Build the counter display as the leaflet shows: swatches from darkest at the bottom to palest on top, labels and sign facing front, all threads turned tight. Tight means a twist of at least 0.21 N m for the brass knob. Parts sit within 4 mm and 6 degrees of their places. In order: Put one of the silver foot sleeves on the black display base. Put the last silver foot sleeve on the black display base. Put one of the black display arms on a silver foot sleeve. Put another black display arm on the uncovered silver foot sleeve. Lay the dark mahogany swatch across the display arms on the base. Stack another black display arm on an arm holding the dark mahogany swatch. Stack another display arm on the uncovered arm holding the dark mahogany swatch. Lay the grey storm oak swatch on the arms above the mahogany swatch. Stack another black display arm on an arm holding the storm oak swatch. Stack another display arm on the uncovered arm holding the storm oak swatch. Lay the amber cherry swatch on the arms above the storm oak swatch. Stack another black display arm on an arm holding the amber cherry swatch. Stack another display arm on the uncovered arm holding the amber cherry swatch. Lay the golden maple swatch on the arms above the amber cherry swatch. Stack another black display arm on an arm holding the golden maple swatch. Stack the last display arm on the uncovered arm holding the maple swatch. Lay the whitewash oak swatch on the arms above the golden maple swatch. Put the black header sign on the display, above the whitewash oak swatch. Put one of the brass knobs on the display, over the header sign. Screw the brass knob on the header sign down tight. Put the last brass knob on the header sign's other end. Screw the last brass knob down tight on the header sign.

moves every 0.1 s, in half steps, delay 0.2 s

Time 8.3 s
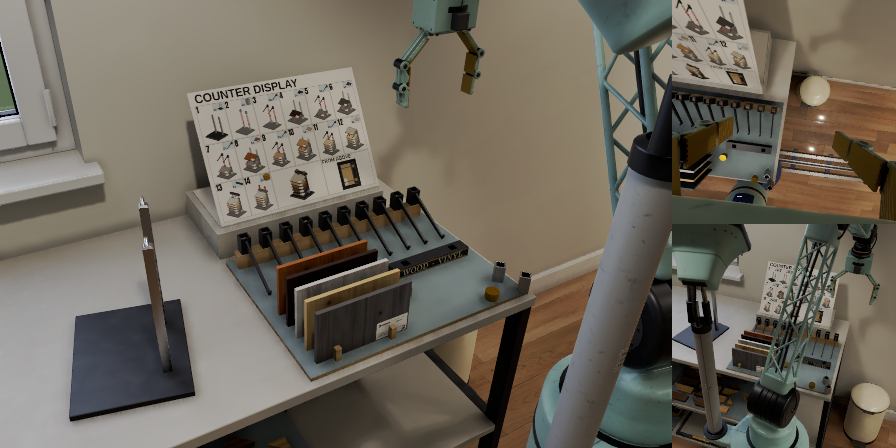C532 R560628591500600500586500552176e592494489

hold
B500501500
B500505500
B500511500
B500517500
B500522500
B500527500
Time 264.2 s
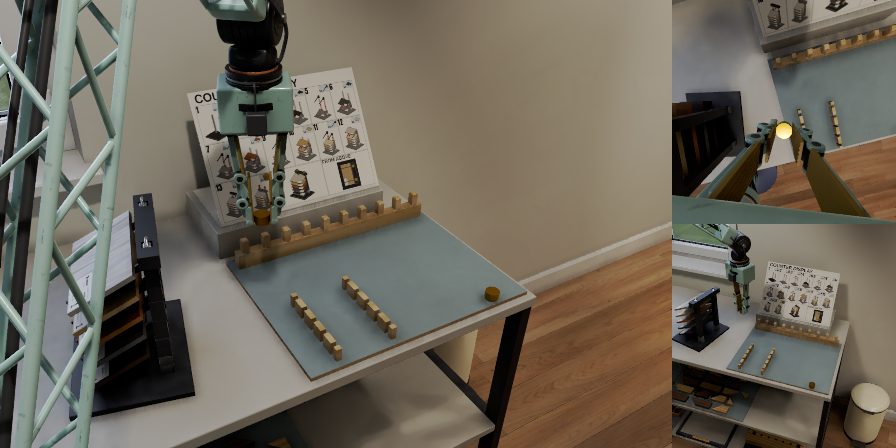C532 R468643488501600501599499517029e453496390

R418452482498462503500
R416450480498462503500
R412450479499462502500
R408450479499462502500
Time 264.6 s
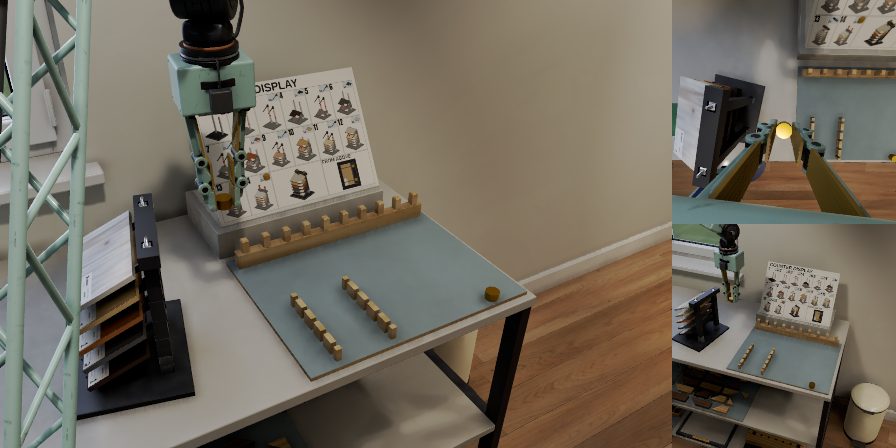C532 R452633485501600501590499543029e445491382

R403452478498464503500
R409458480498468503500
R418470482498474503500
R440492486498482503500
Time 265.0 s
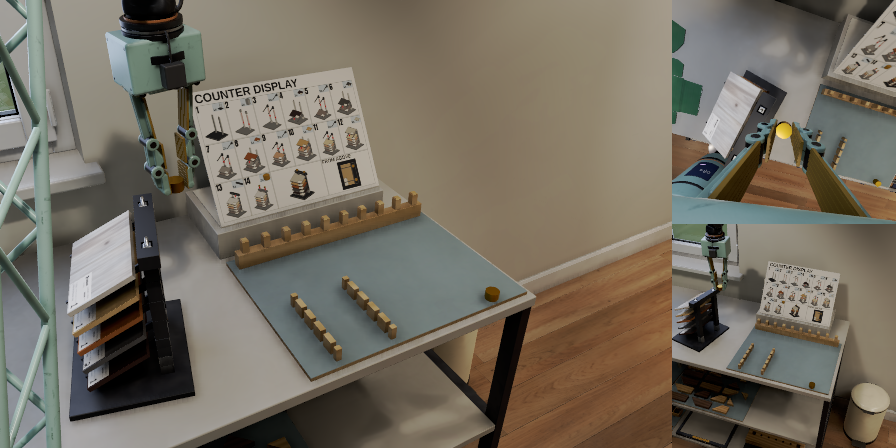C532 R433623480501600501576499565029e437487374

R461510492498488503500
R480518497499494504500
R493516499
R501508498
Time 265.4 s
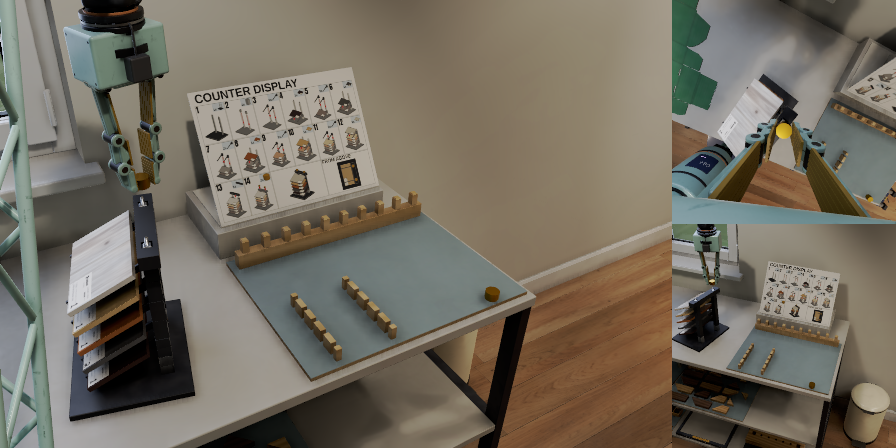C532 R421622478501600500567499574029e432487371

hold
R500500500
hold
hold
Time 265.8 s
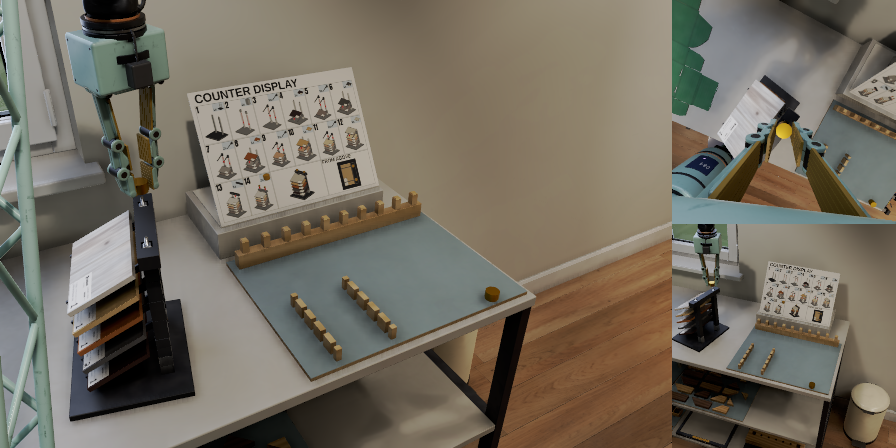C532 R421623478500600500567500574029e432487372

hold
hold
R502504501
R502508501
R502512501
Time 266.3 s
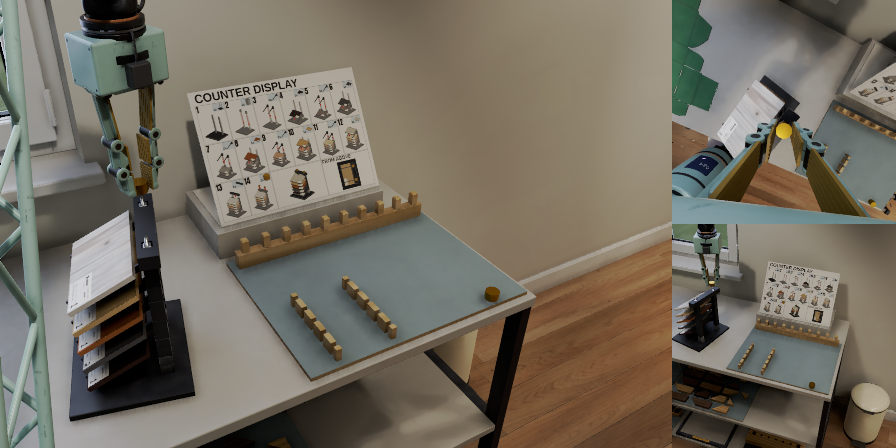C532 R421623478500600500567500574029e432487372

R500512500
R500512500
R500510500
R500510500
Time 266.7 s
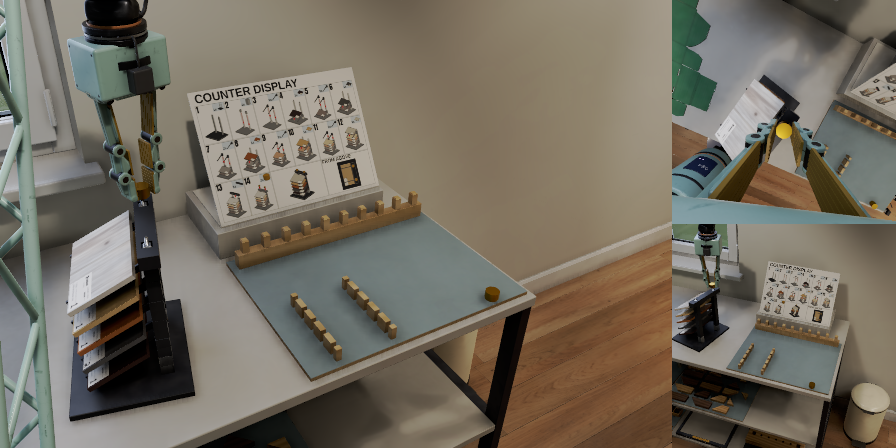C532 R421626478500600500567500574029e432487373

R500510500
R500512500
R500512500
R500500500
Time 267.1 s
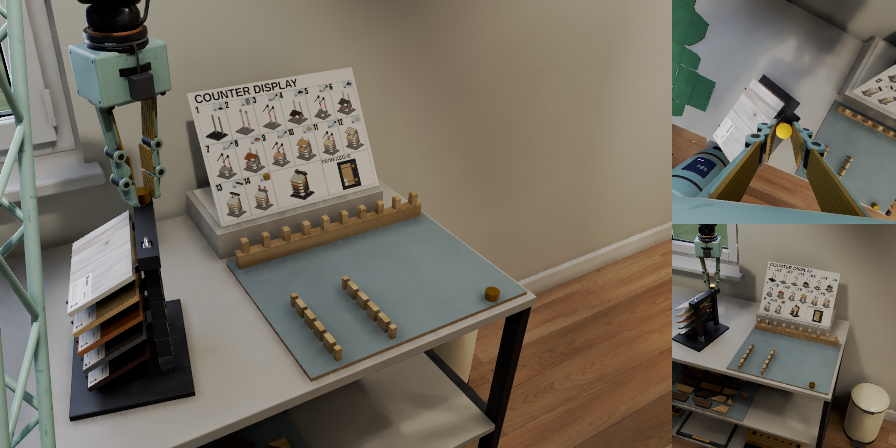C532 R421628478500600500567500574029e432488374

hold
hold
hold
hold
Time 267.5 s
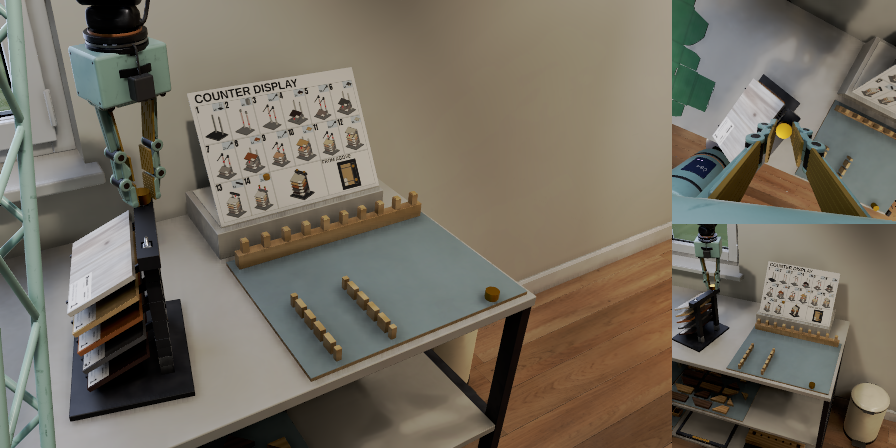C532 R421628478500600500567500574029e432488374

hold
R500500500500522500500
R500500500500548500500
R500500500498568499500
R500500500497576500500
R500500500500580500500
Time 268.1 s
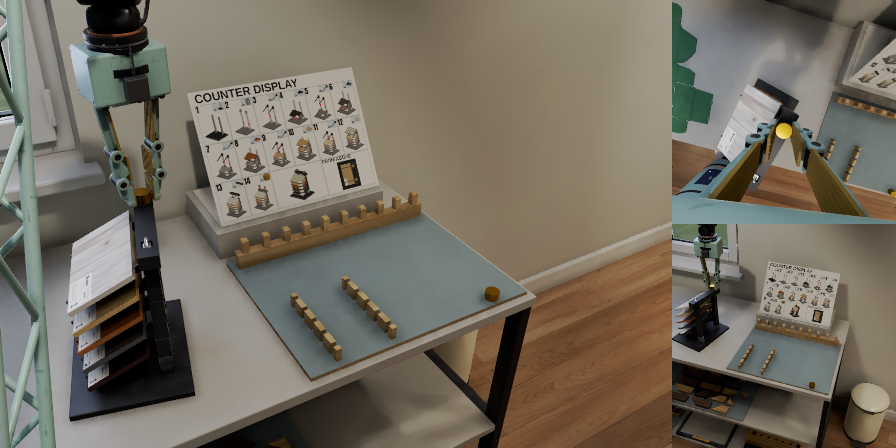C532 R421628478500600500582500558029e432488374

R500500500500582500500
R500500500500582500500
R500500500500584500500
R500500500500584500500
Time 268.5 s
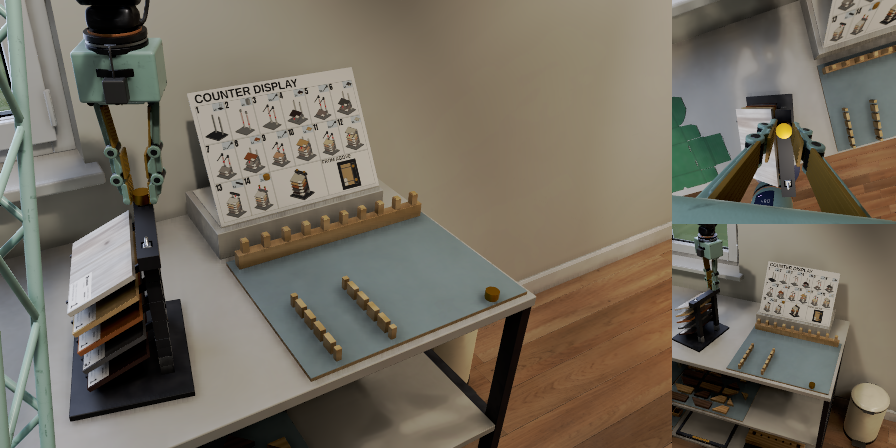C532 R421628478500600500600500503029e432488375

R500500500500582500500
R500500500497582500500
R500500500500582500500
R500500500500582500500
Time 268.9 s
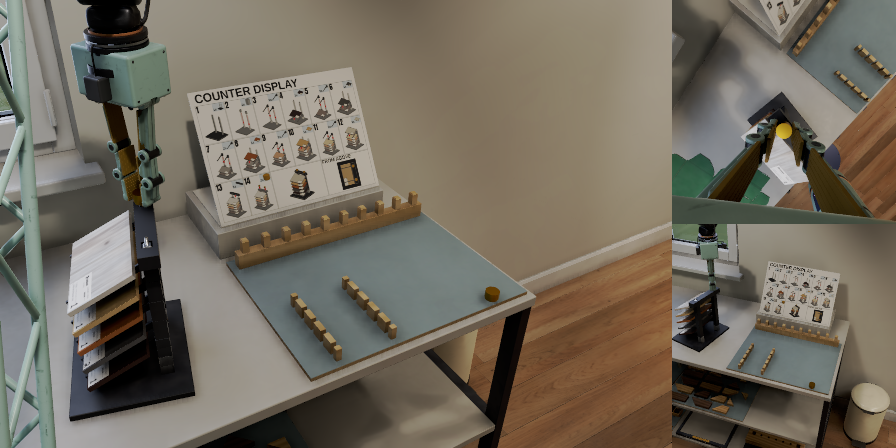C532 R421628478500600500584500446029e432488375

R500500500498582499500
R500500500498584499500
R500500500500584500500
R500500500500582500500
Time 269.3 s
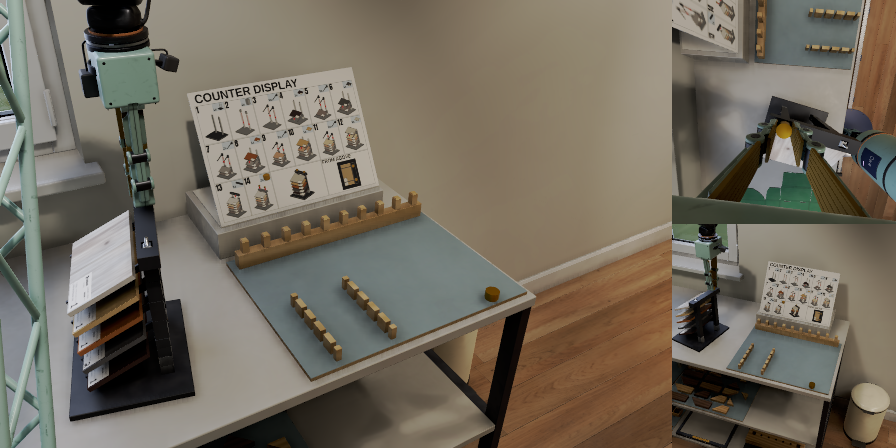C532 R421628478500600499538500408029e432488375

R500500500500582500500
R500500500500582500500
R500500500500582500500
R500500500500582500500
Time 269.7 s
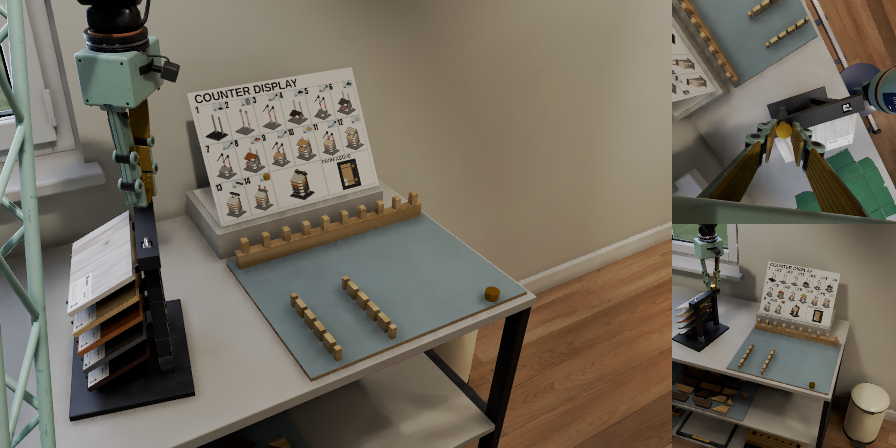C532 R421628478500600500479500402029e432488375

R500500500498582499500
R500500500498582499500
R500500500500578500500
R500500500500568500500
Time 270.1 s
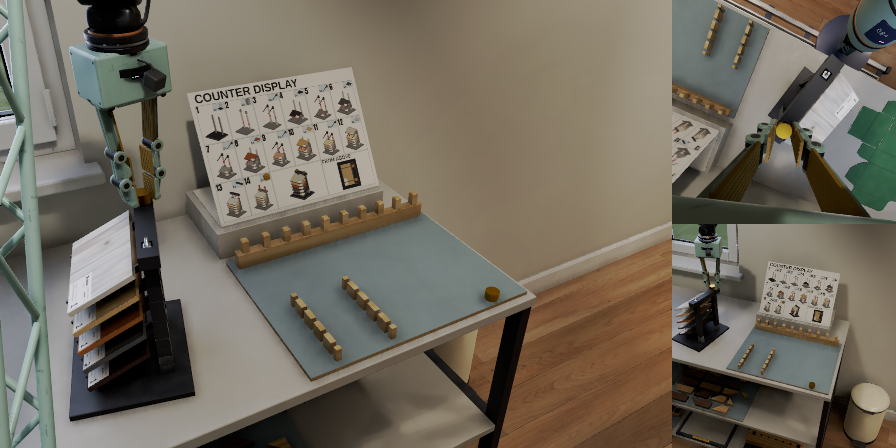C532 R421628478500600499427500431029e432488375

R500500500500540500510
R500500500500494500508
R500500500500452500500
R500500500500428500500
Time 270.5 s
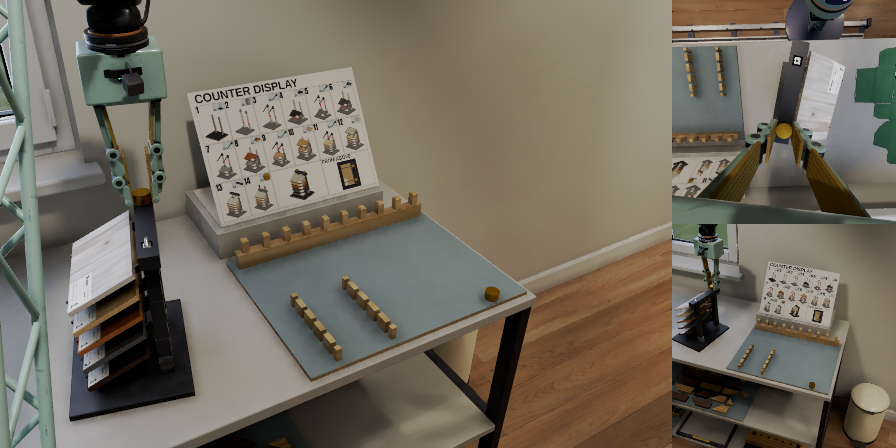C532 R421628478500600499407500464030e432488375

R500500500500418500500
R500500500500414500500
R500500500500414500500
R500500500500416500500
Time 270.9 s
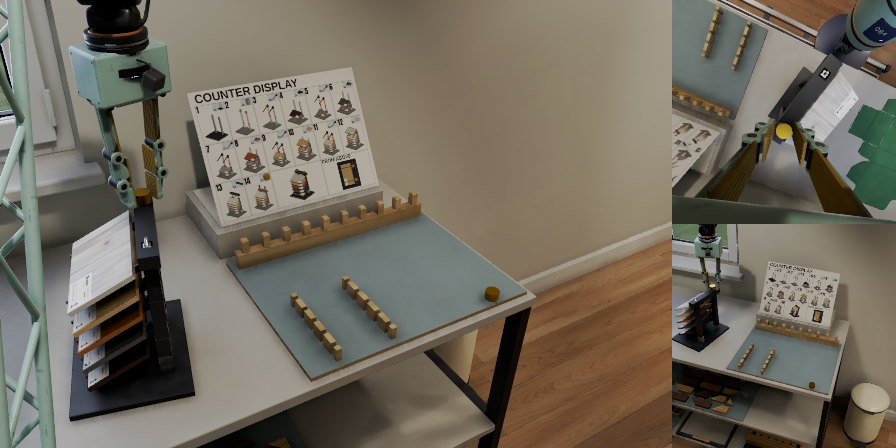C532 R421628478500600500437500422037e432488375

R500500500500416503500
R500500500500416503500
R502500501500416500500
R500500500500416500500
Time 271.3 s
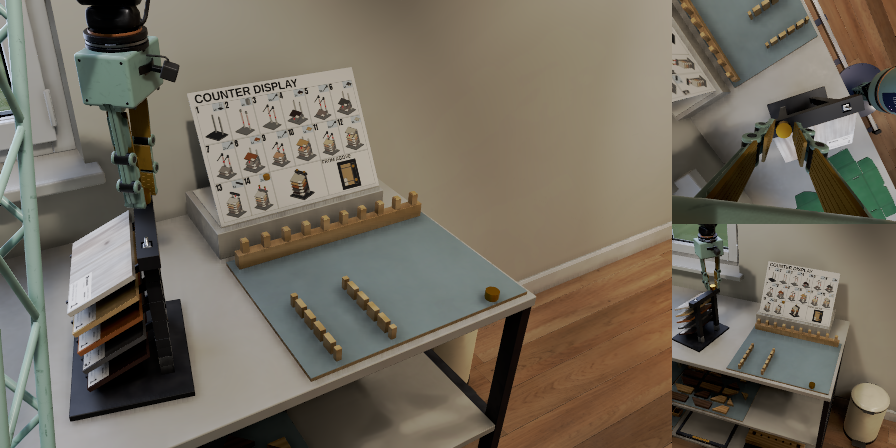C532 R421628478499600500494500400037e432488375

R500500500500416500500
R500500500500414500500
R498500499500416500500
R500500500500416500500
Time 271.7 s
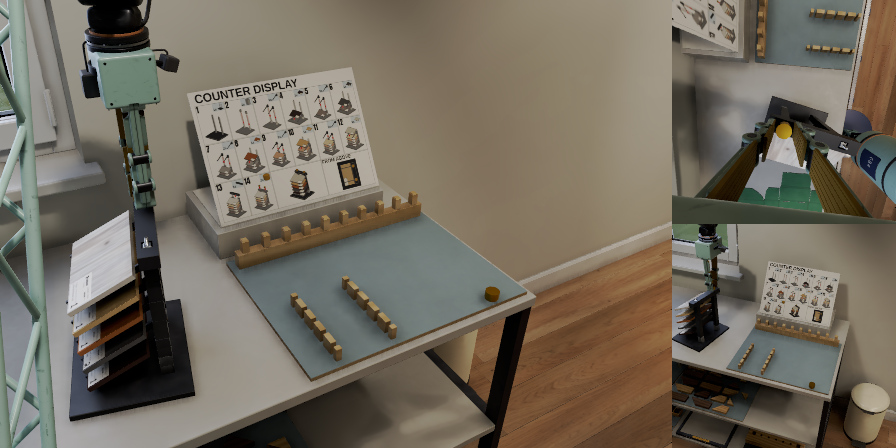C532 R422628478500600499553500415037e432488375

R500500500500416500500
R500500500502416501500
R500500500502416501500
R500500500500416500500
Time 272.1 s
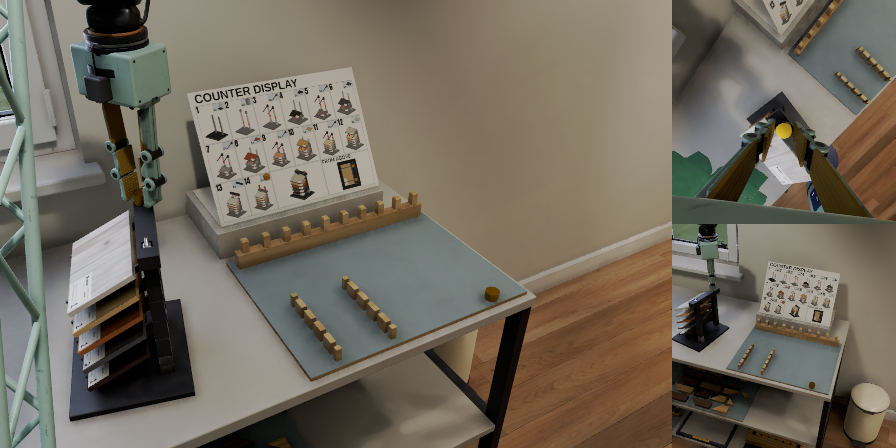C532 R421628478500600499592500461037e432488375

R500500500500416500500
R500502500500414500500
R501500498500416500500
R500500500500416500500
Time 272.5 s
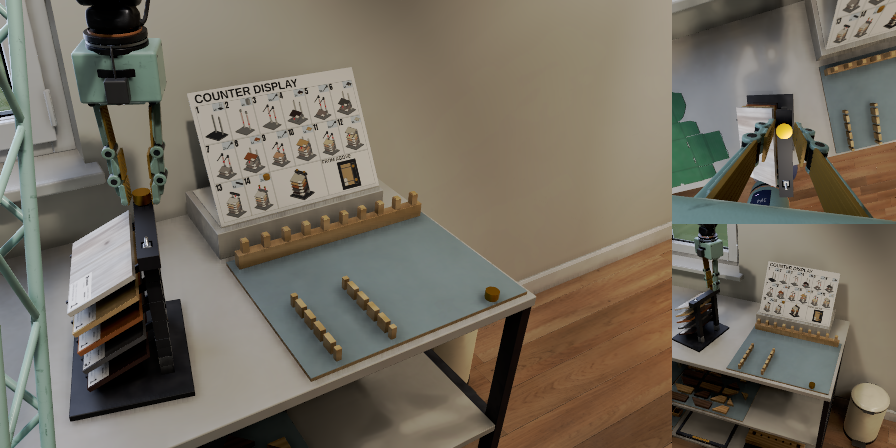C532 R421629478500600500598500522037e432488375

R499500502500416500500
R500498500500416500500
R500500500500416500500
R500500500500416500500
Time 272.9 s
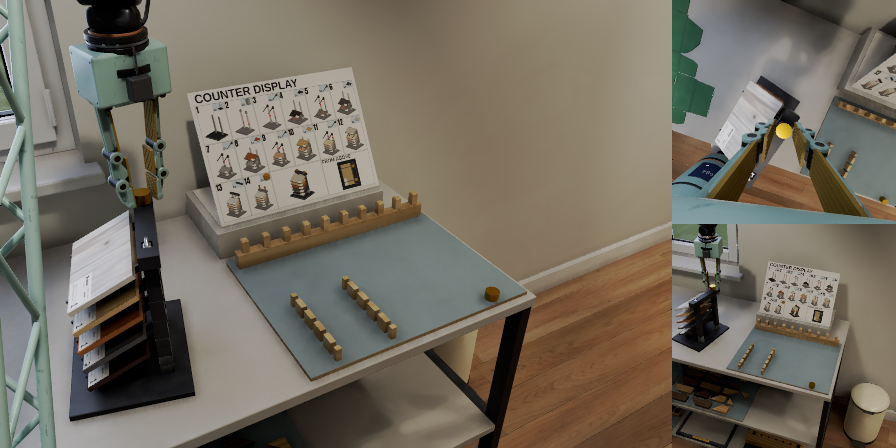C532 R421628478500600499567500574037e432488375

R500500500502416501500
R500500500502416501500
R500500500500416500500
R500500500500416500500
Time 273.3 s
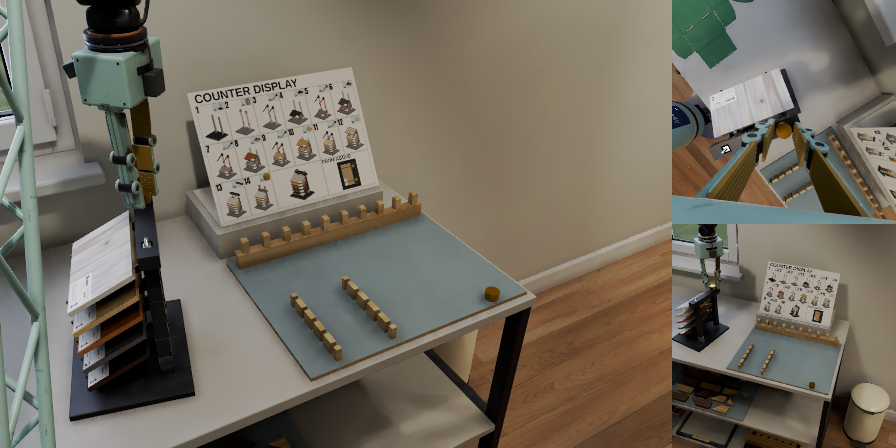C532 R421628478500600500512500599037e432488375

R500500500500414500500
R501498498500416500500
R499502502500416500500
R500502500500416500500
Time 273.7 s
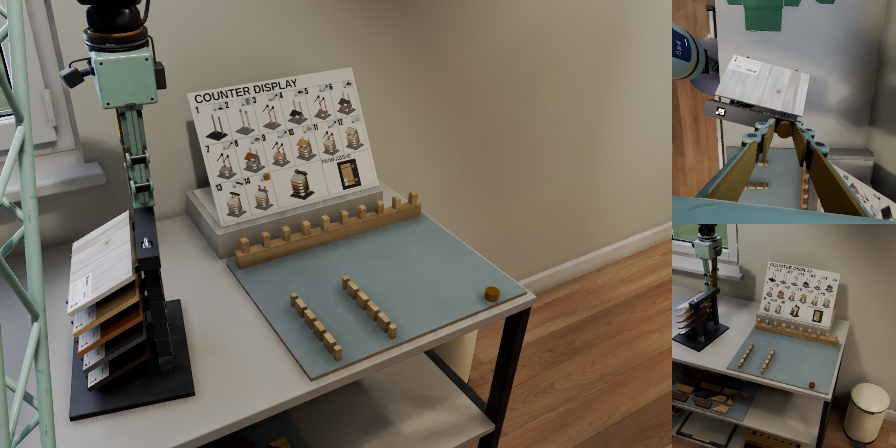C532 R421628478500600500452500588037e432488375

R500500500500416500500
R500500500500420500500
R500500500499430502500
R500500500499446502500
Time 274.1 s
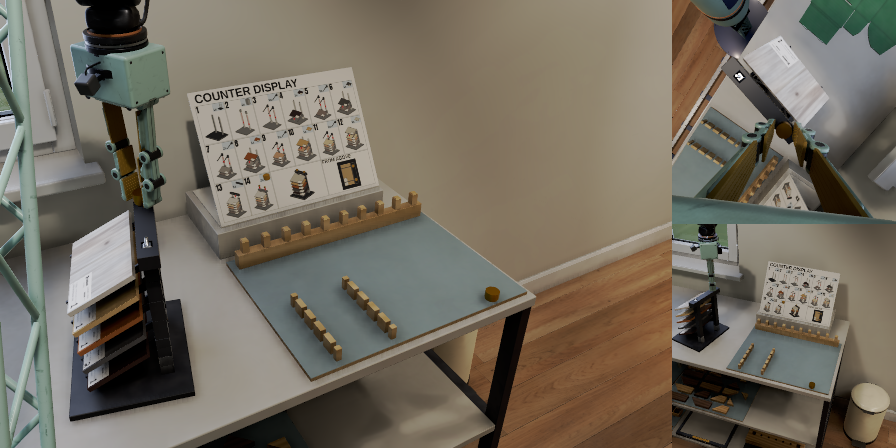C532 R421628478500600500410500544037e432488375

R502500501500472500500
hold
R500500500
hold
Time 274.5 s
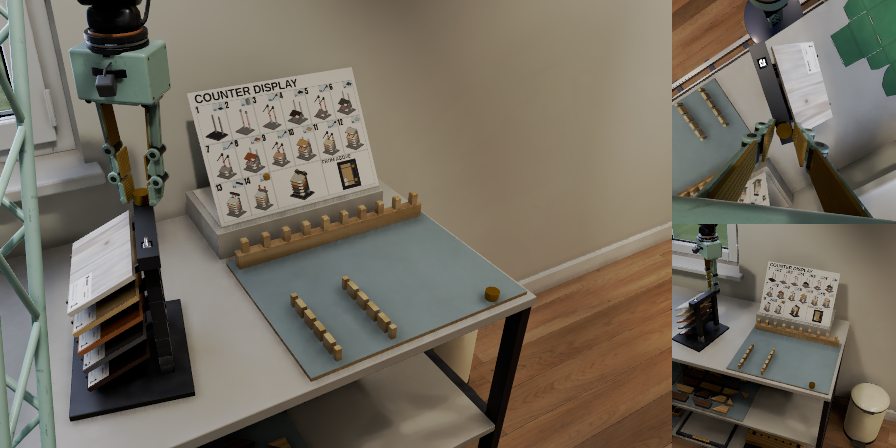C532 R421628478500600499401500514037e432488375

R500500500500510500479
R500500500500530500500
R500500500500552500500
R500500500500572500500
R500500500500582500500
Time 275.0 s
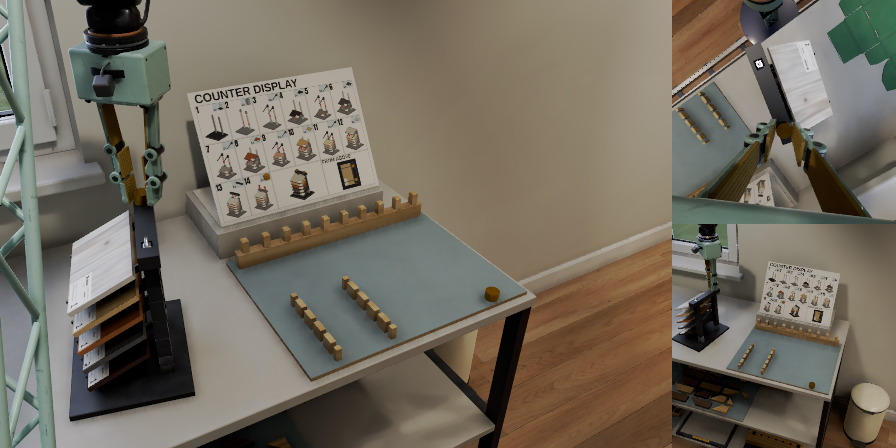C532 R421629478500600499403500523029e432488375

R500500500500586500500
R500500500500584500500
R500500500500584500500
R500500500500584500500
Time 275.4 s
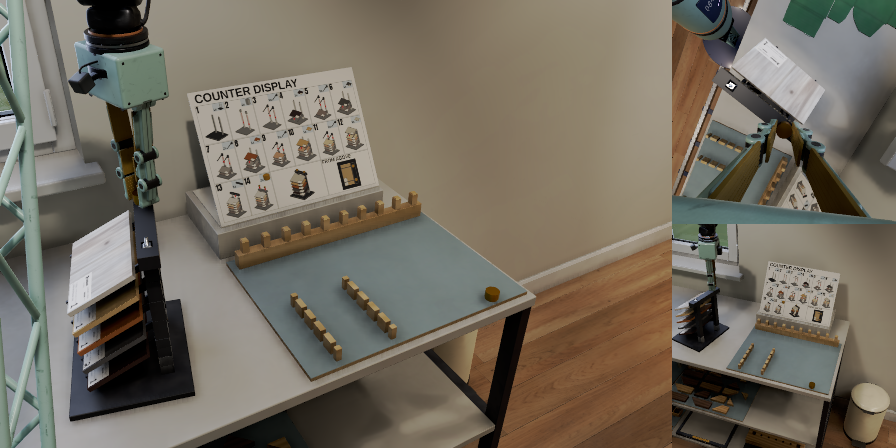C532 R421629478500600499430500571028e432488375

R500500500500584500500
R500500500498584499500
R500500500498584499500
R500500500498586499500
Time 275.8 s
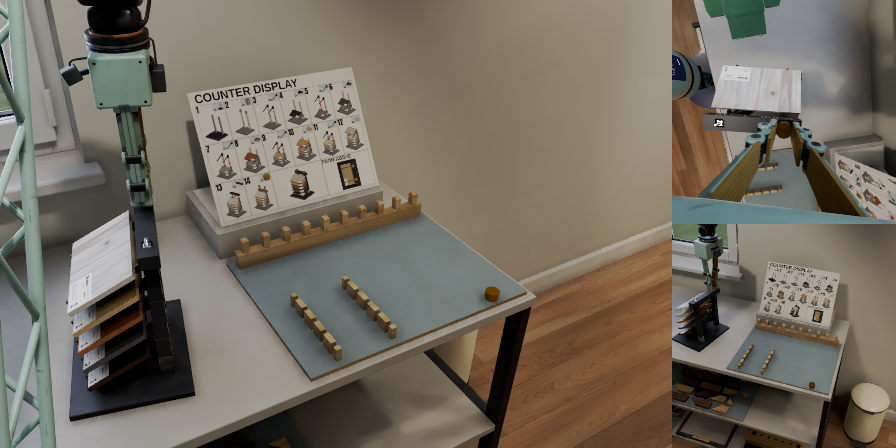C532 R421629478499600500484500599028e432488375

R500500500500586500500
R500500500500584500500
R500500500500584500500
R500500500500584500500
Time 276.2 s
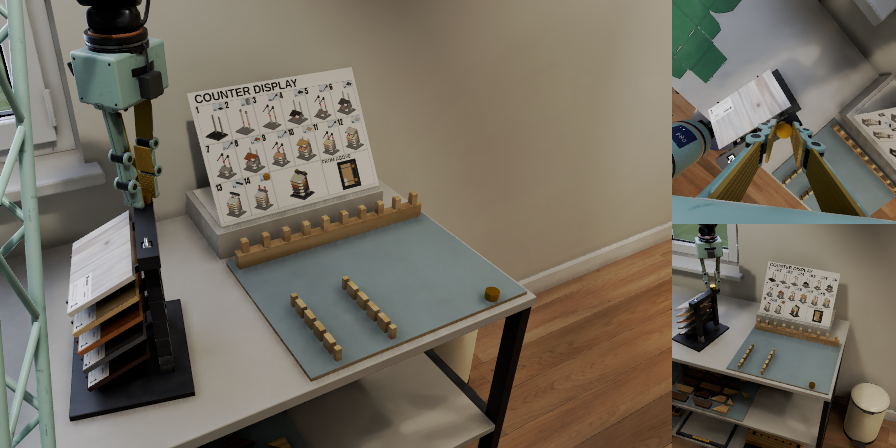C532 R421629478500600500544500590028e432488375

R500500500500584500500
R500500500498584499500
R500500500500586500500
R500500500500586500500
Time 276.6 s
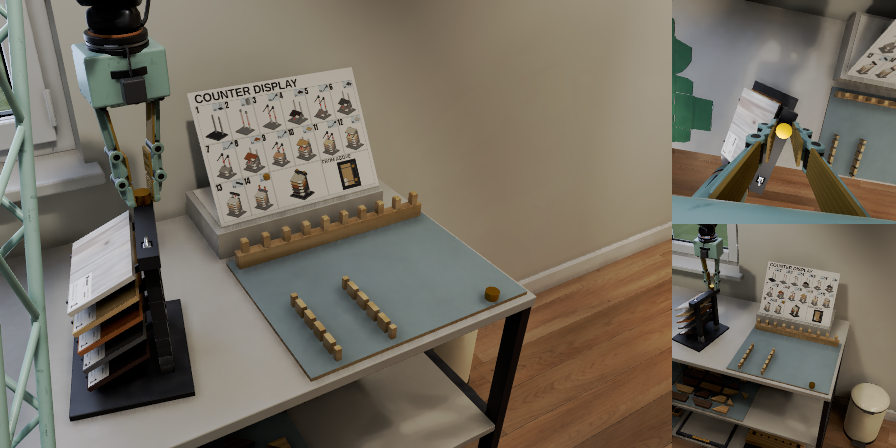C532 R421629478500600500588500548028e432488375

R500500500500584500500
R500500500498584499500
R500500500500584500500
R500500500500584500500
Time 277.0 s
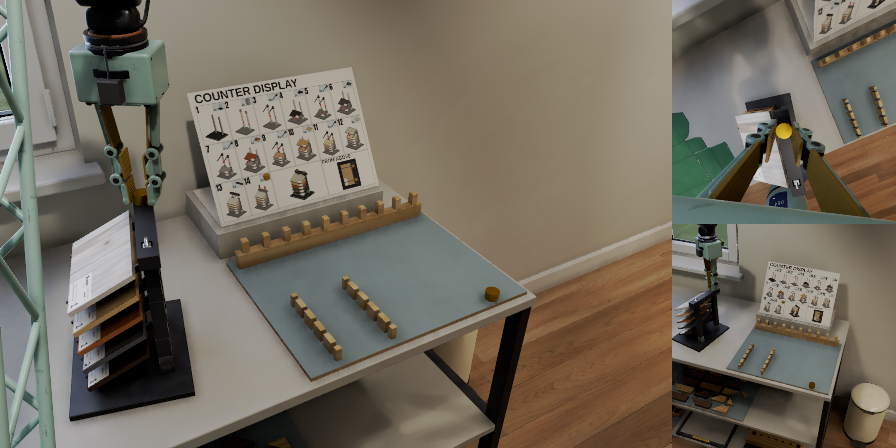C532 R421629478500600500599500488028e432488375

R500500500500584500500
R500500500498584499500
R500500500500584500500
R500500500500584500500
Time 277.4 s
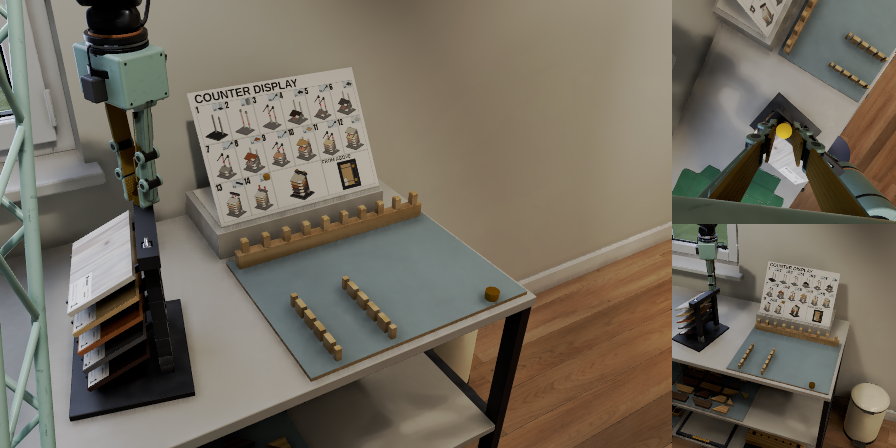C532 R421629478500600500574500433028e432488375

R500500500500586500500
R500500500498584499500
R500500500500584500500
R500500500500584500500
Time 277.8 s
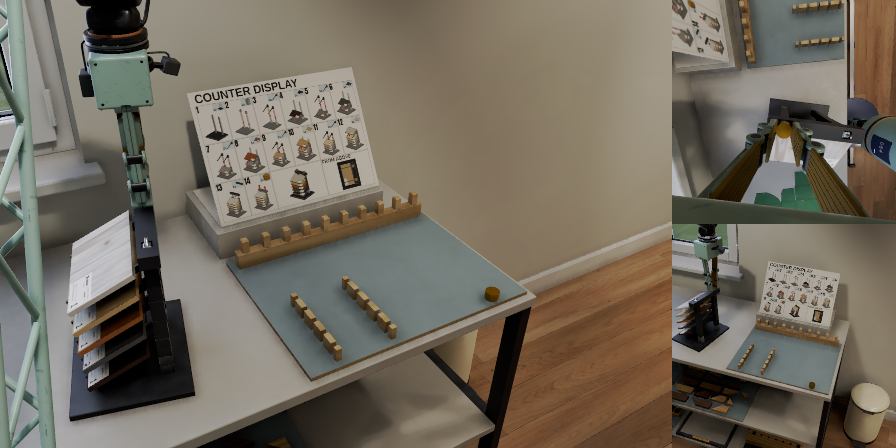C532 R421629478500600500522500402028e432488375

R500500500500586500500
R500500500500586500500
R500500500500584500500
R500500500499584502500
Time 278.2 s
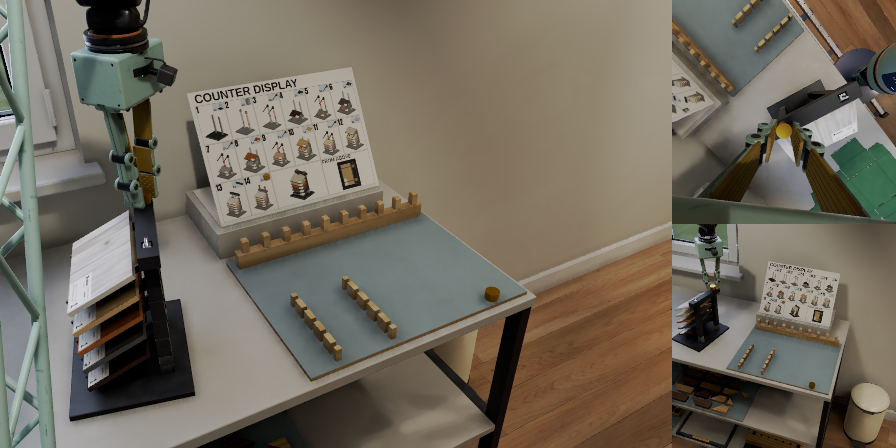C532 R421629478500600500461500408028e432488375

R500500500500582500500
R500500500500572500500
R500500500500548500510
R500500500500502500509
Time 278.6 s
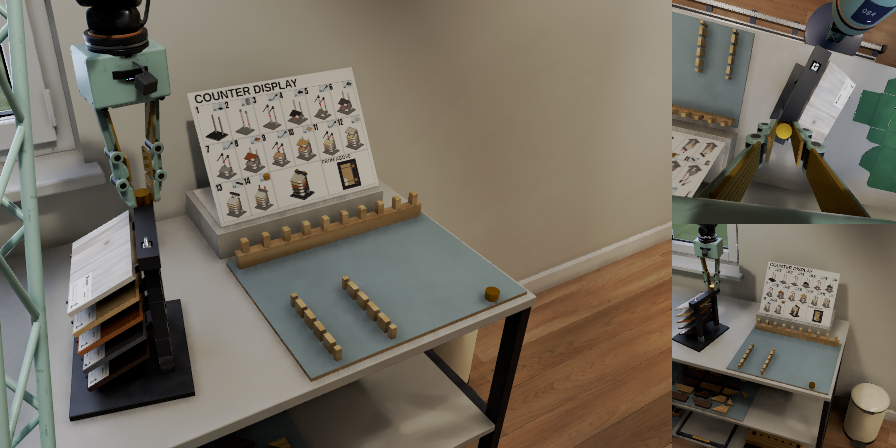C532 R421629478500600500415500447028e432488375

R500500500500458500500
R500500500500430500500
R500500500500418500500
R500500500500416500500
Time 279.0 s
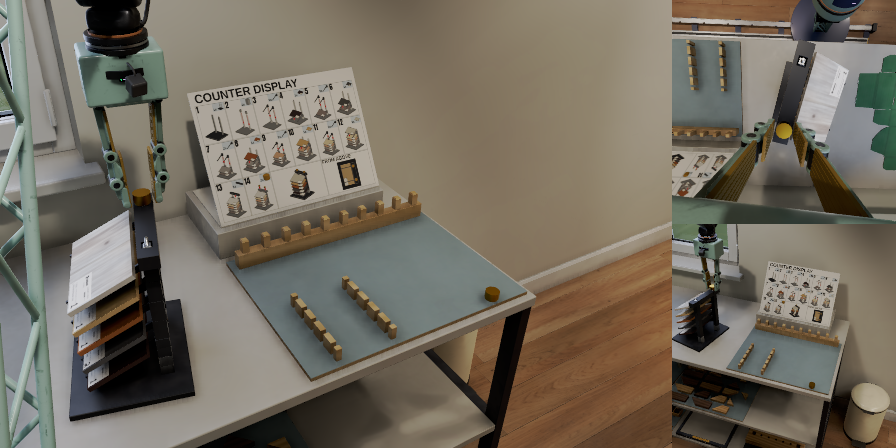C532 R421629478500600500412500453038e432488375

R500500500500416500500
R500500500500414500500
R500500500500416500500
R500500500499416502500
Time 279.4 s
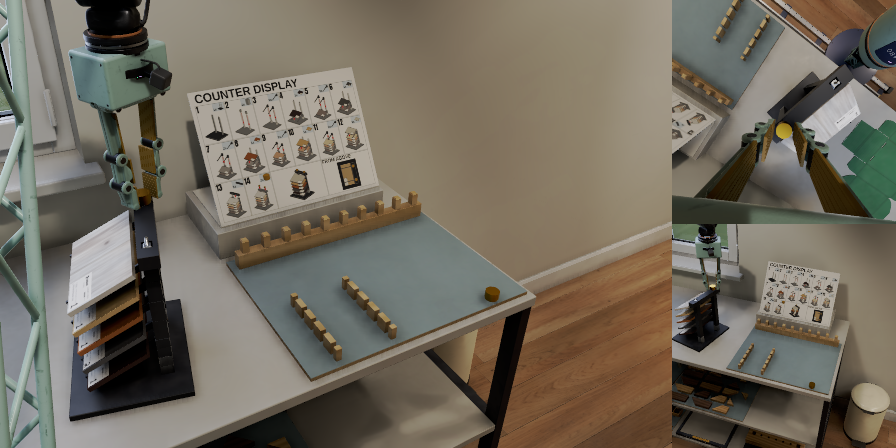C532 R421629478500600500454500411037e432488375

R500500500499416502500
R502500501500416500500
R500500500500416500500
R500500500500414500500
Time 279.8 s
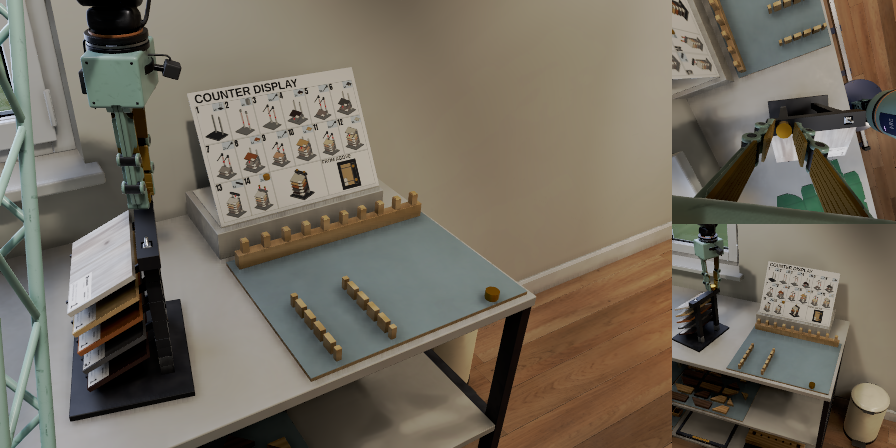C532 R421629478499600499514499401037e432488375

R500500500500414500500
R500500500502416501500
R500500500502416501500
R500500500500416500500
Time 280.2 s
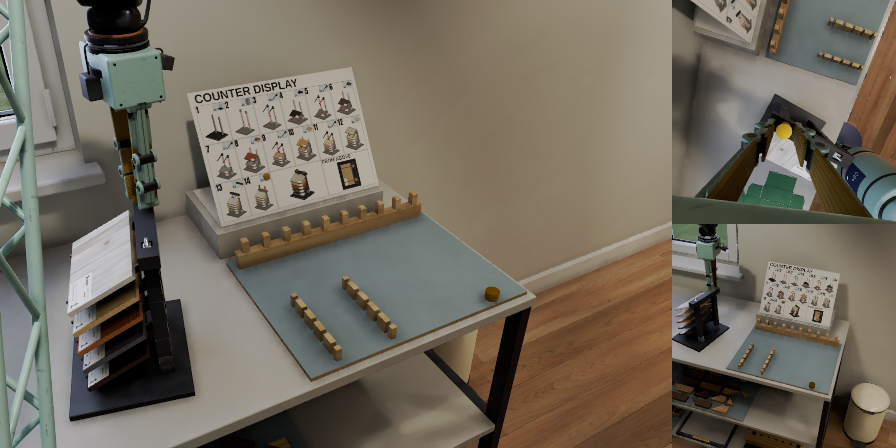C532 R421629478500600499569499428037e432488375

R500500500500416500500
R500500500500416500500
R500500500500416500500
R500500500500416500500
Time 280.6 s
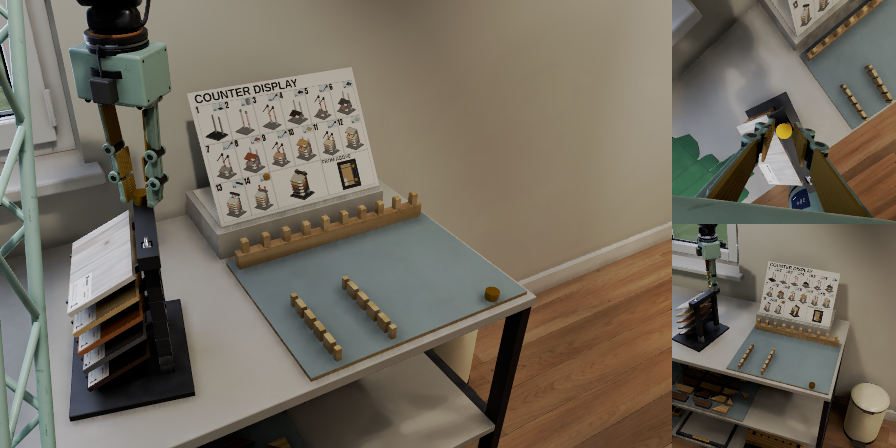C532 R421629478500600500598500481037e432488375

R500500500500416500500
R500500500500416500500
R500500500500416500500
R500500500500416500500
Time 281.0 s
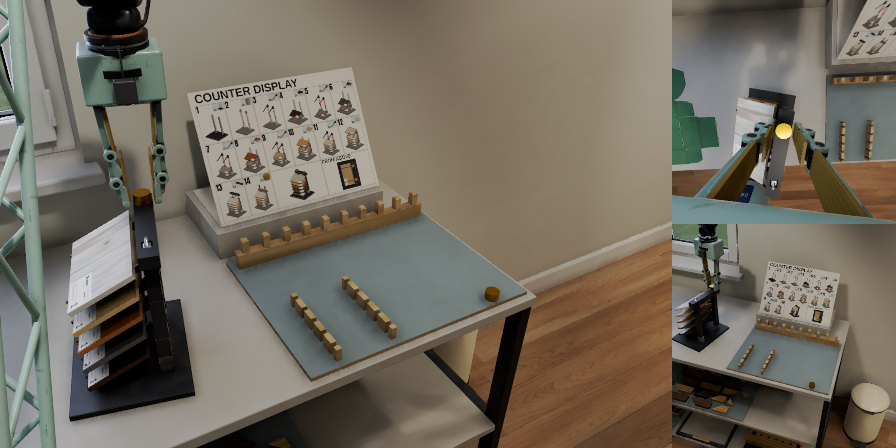C532 R421629478500600499591500541037e432488375

R500500500502416501500
R500500500502416501500
R500500500500416500500
R500500500500416500500
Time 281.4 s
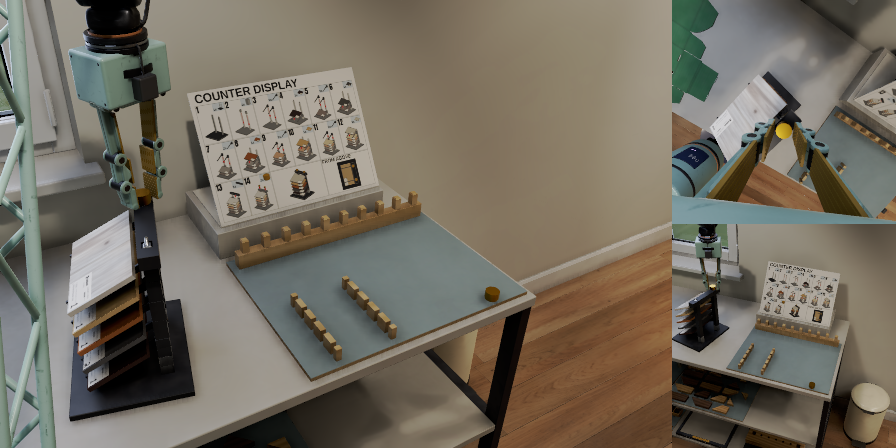C532 R421629478500600500551500586037e432488375

R500500500500416500500
R501500498500414500500
R500500500500416500500
R500500500500416500500
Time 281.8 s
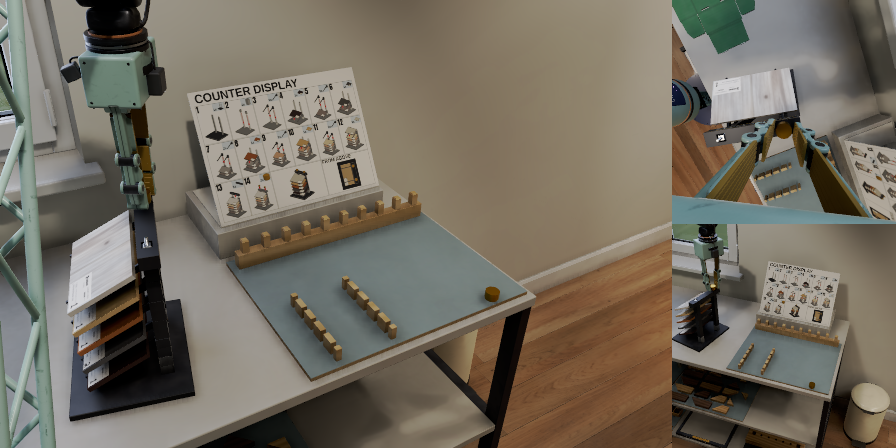C532 R421629478500600500492500600037e432488375

R500500500500416500500
R500500500500416500500
R500500500499416502500
R500500500499418502500
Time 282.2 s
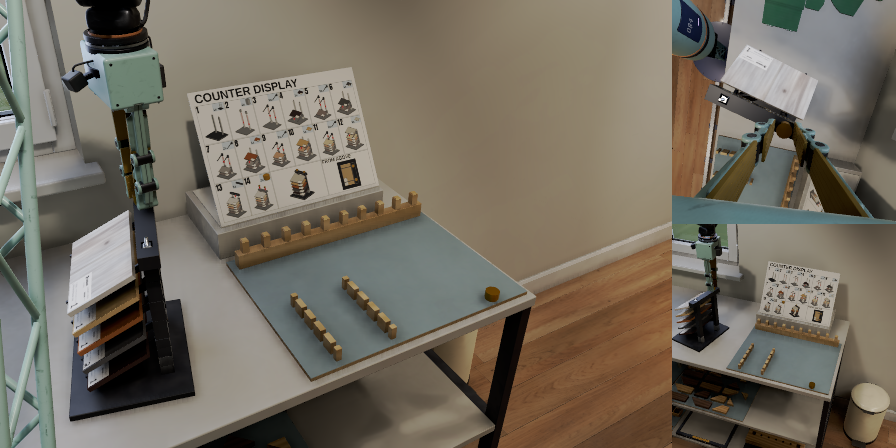C532 R421629478500600500436500577037e432488375

R500500500502428501500
R500500500502442501500
R500498500500468500500
hold
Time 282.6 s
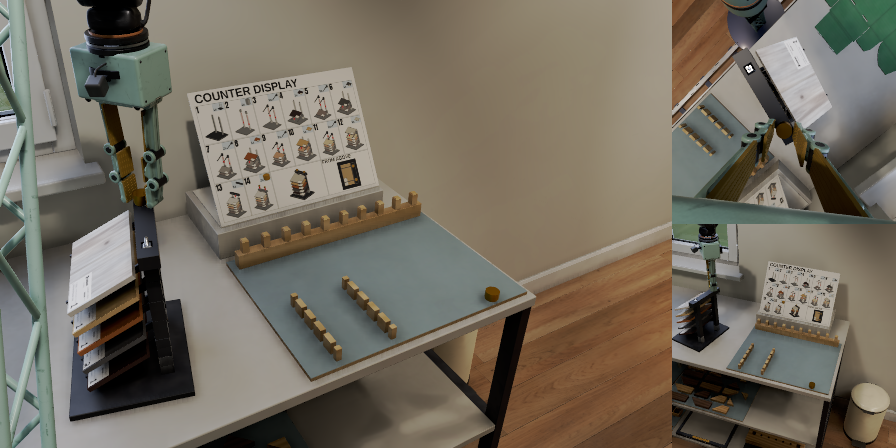C532 R421629478500600499404500528037e432488375

R500500500500500500500
hold
hold
R500500500500524500479
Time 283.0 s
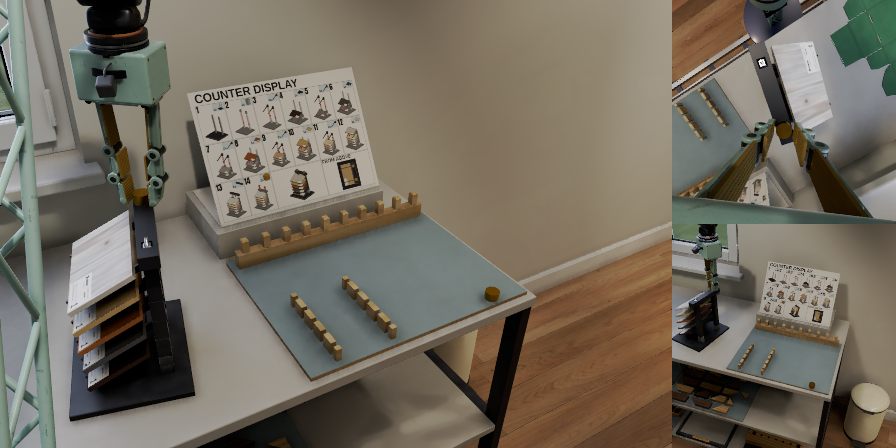C532 R421629478500600499401500514037e432488375

R500500500500548500500
R500500500500568500500
R500500500500580500500
R500500500498576499500
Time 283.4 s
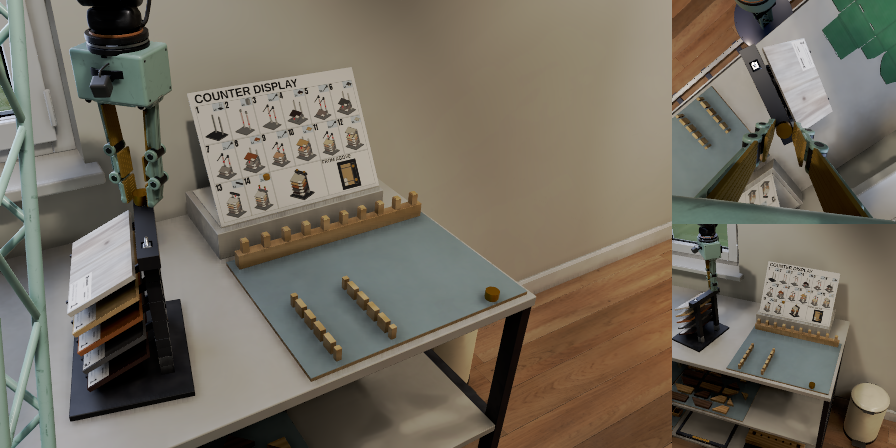C532 R421629478499600500405500530030e432488375

R500500500498554499500
R500500500500536500500
R500500500500530500500
R500500500500528500500
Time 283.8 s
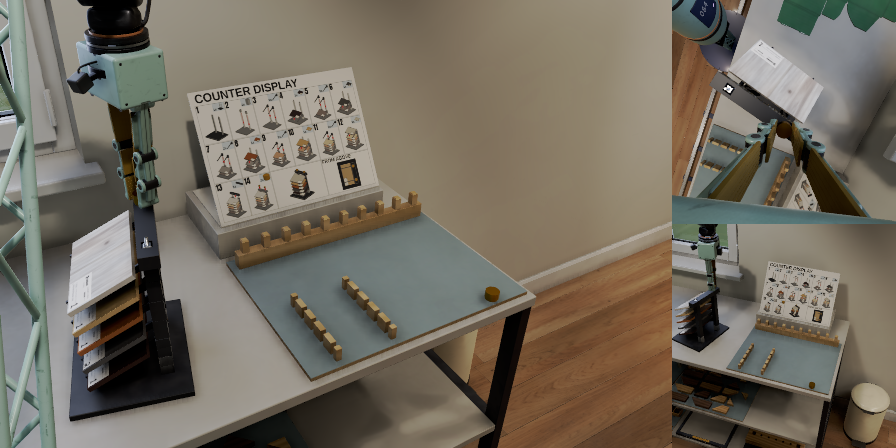C532 R421629478500600499431500572028e432488375

R500500500500528500500
R500500500500528500500
R500500500500528500500
R500500500500528500500
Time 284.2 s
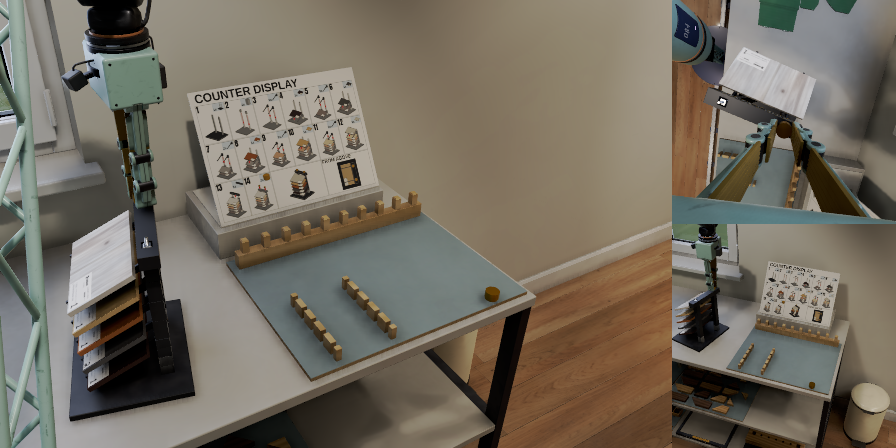C532 R421629478499600499448500585028e432488375

R500500500500528500500
R500500500500528500500
R500500500500528500500
R500500500498528499500
